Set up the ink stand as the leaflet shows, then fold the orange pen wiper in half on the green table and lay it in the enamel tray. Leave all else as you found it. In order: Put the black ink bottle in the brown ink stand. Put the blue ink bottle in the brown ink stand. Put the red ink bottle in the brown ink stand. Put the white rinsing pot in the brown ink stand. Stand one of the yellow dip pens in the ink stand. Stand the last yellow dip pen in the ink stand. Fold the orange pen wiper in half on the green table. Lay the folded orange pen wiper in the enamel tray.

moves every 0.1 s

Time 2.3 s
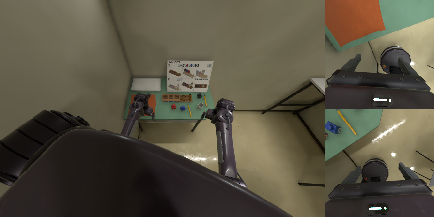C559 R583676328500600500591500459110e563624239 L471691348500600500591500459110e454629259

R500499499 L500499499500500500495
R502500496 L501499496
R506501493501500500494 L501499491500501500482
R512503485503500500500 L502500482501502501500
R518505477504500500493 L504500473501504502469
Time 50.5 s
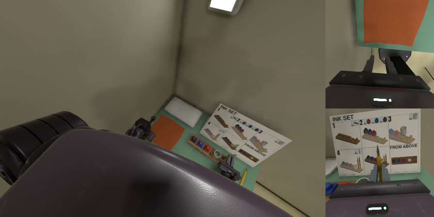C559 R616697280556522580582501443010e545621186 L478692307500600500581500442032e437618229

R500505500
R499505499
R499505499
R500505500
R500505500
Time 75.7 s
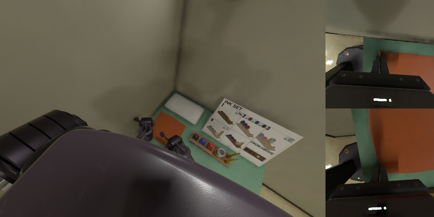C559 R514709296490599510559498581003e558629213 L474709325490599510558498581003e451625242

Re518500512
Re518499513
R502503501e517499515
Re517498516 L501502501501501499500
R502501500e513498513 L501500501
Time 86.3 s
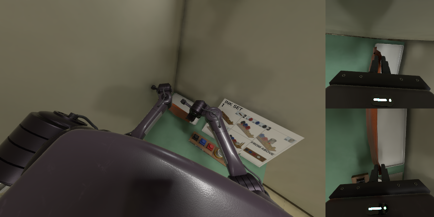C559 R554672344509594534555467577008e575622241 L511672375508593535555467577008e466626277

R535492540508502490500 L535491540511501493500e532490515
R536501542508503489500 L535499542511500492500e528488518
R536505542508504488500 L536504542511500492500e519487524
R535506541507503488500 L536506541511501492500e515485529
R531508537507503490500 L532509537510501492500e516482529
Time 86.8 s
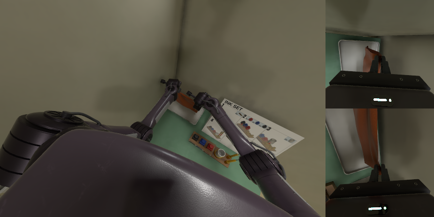C559 R574674368530584545550446568008e585609258 L531673399520583552550446568008e478619288

R526512529506502492500 L527512530508501493500e516480529
R514520514503501495500 L515520516
R501527500 L503527501
R491529487498500501500 L492530488498500501500
R485528480496500503500 L486527481496500503500
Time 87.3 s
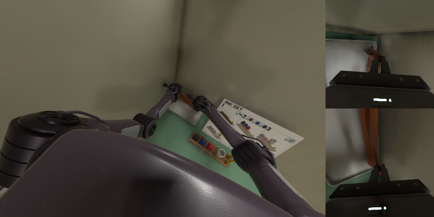C559 R577687371535582546548442566008e579605265 L534686403523581554549442565008e482614296

R483526477496500504500 L484526478496500503500
R484525477495500504500 L483527477496500503500
R485526478495500504500 L483526478495500504500
R485525479495500504500 L484524479495500504500
R485521480495500504500 L486521480494500504500
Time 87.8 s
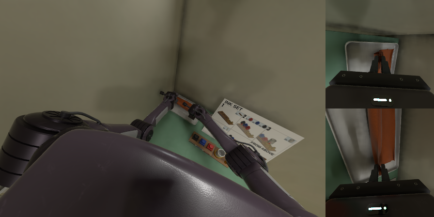C559 R568701360529588538552452571008e574610262 L526701391517587547552452570008e479618291

R487515482495500504500 L487516483494499504500
R491510486495500503500 L490511487496500504500
R494506491496500503514 L494507490497500503514
R497502495 L497502495
hold
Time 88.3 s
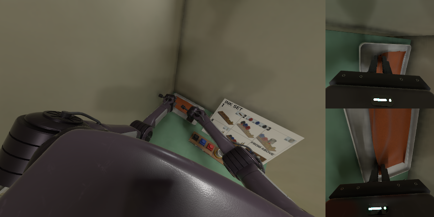C559 R565706355524591532554460573008e572611261 L522706387513590541554459573020e478619290

hold
hold
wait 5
R499498498
hold
hold
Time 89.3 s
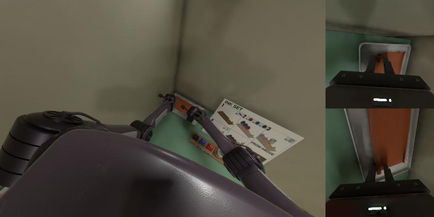C559 R565706355524591532554460573022e572611261 L522706387513590541554459573022e478619290

hold
R500494498500500500505 L499494497499501500505
R500488497501500500509 L498488496499501500509
R500480496 L498479495
R497472493500500501517 L497472492500500501517
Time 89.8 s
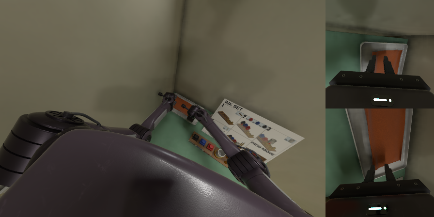C559 R564699354524591533554459573035e576612257 L522699385513591540555459573026e477621286

R489470484499499504500 L491469483498500502500e488509484
R482471474498498507505 L484470473495500503512
R477473468497497508500 L479472466494499505500
R475475466497497509504 L478475463494499505503
R478479469497498509500 L480480467494499504500
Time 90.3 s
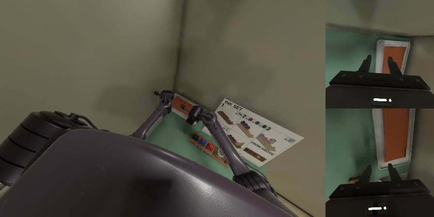C559 R554684339510595530556470577048e580620242 L512684370506594532556470577048e467627275

R483484475498499507500 L485484474495500504500
R488490484498499505500 L490490483497500503500
R493494490 L493494490498499502500
R496497495 L496497495
R498499498500500501505 L499499498499500500505
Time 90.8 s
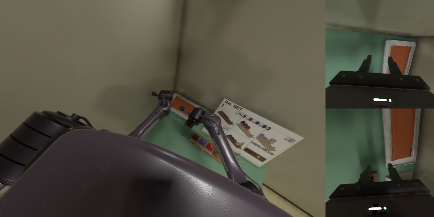C559 R549680333503596528557475578048e575624235 L509680363503596528557475578048e459628273

hold
hold
L500499499500500500497
R500499499500500500505
R500499499500500500497
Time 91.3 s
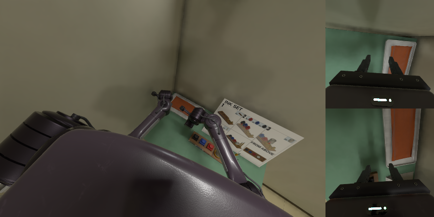C559 R549680333503596528557475578053e575624235 L509680363503596527557476579053e460628273

L500499499501500500507
hold
L499499499500500500500
hold
hold
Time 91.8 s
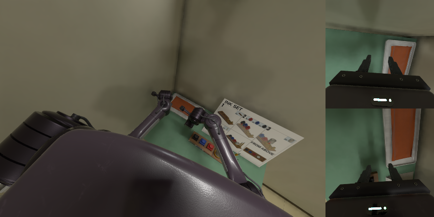C559 R549680333503596528557476578050e575624235 L508680363503596528557475578050e459628273

hold
hold
hold
hold
hold
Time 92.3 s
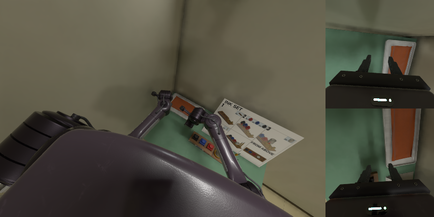C559 R549680333503596528557476578050e575624235 L508680363503596528557475578050e460628273

hold
hold
hold
hold
hold
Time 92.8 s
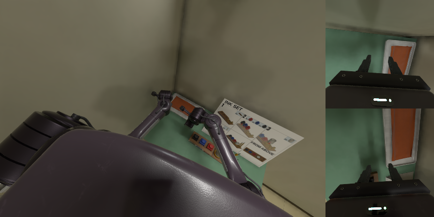C559 R549680333503596528557476578050e575624235 L508680363503596528557475578050e460628273

done
